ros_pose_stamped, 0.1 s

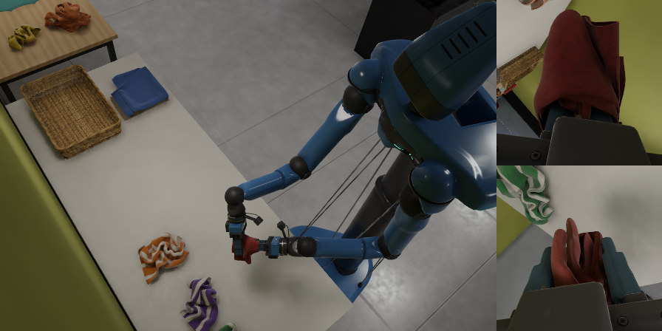R 578 56 1032, 2 59 -81, -45 -71 -53, 46. L 546 60 1050, 89 -38 -25, 44 53 72, 14. Base. Camera 845 631 2554, -22 -51 -83, -95 29 8
right_pose: {position: {x: 0.5777, y: 0.0563, z: 1.0325}, orientation: {x: -0.924, y: 0.226, z: 0.062, w: 0.303}}
right_gripper: {position: 0.0457}
left_pose: {position: {x: 0.5460, y: 0.0598, z: 1.0505}, orientation: {x: 0.464, y: 0.642, z: 0.133, w: 0.596}}
left_gripper: {position: 0.0142}
base: {forward: 0.0000, left: 0.0000, turn_left: 0.000}

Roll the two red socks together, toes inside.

right_pose: {position: {x: 0.5770, y: 0.0564, z: 1.0322}, orientation: {x: -0.924, y: 0.226, z: 0.063, w: 0.301}}
right_gripper: {position: 0.0450}
left_pose: {position: {x: 0.5384, y: 0.0639, z: 1.0532}, orientation: {x: 0.463, y: 0.641, z: 0.135, w: 0.597}}
left_gripper: {position: 0.0152}
base: {forward: -0.0001, left: -0.0001, turn_left: 0.000}
